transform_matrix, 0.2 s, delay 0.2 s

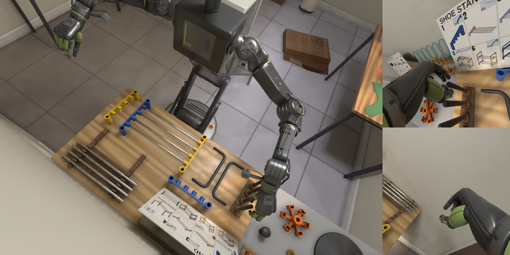R 498 -359 404, 42 0 -91, 89 18 42, 7, tips 15 31 125, 16 63 125, 6 43 74, -10 40 66, -22 39 59. L 535 584 201, 0 0 -100, -87 -50 0, 28, tips 15 -26 124, 23 -68 125, 6 -69 125, -10 -40 66, -22 -39 60. Base. Camera 793 339 1037, -43 -17 -89, -55 83 11
right matrix: -0.160 0.892 0.423 0.498 0.984 0.176 0.001 -0.359 -0.073 0.416 -0.906 0.404; gripper: 0.007; thumb: 0.015 0.031 0.125; index: 0.016 0.063 0.125; middle: 0.006 0.043 0.074; ring: -0.010 0.040 0.066; little: -0.022 0.039 0.059
left matrix: 0.501 -0.865 0.001 0.535 -0.865 -0.501 -0.005 0.584 0.005 0.001 -1.000 0.201; gripper: 0.028; thumb: 0.015 -0.026 0.124; index: 0.023 -0.068 0.125; middle: 0.006 -0.069 0.125; ring: -0.010 -0.040 0.066; little: -0.022 -0.039 0.060
base: 0.000 0.000 0.000

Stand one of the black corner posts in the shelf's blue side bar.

right matrix: -0.160 0.892 0.423 0.498 0.985 0.175 0.003 -0.359 -0.072 0.417 -0.906 0.403; thumb: 0.016 0.031 0.124; little: -0.021 0.039 0.059
left matrix: 0.501 -0.865 0.002 0.535 -0.865 -0.501 -0.004 0.584 0.004 0.001 -1.000 0.187; gripper: 0.027; thumb: 0.015 -0.026 0.125; little: -0.021 -0.039 0.060
